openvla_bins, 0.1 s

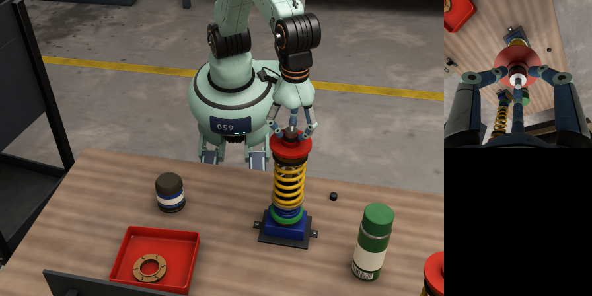R 163 -42 1170, 4 75 66, 95 -23 20, 41, tips 0 -28 146, 24 14 146, -25 15 147. Base. Camera 1097, -4 -76 -65

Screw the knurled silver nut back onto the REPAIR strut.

128 128 128 126 98 99 74 128 128 128 128 128 128 128 128 128 128 128 128
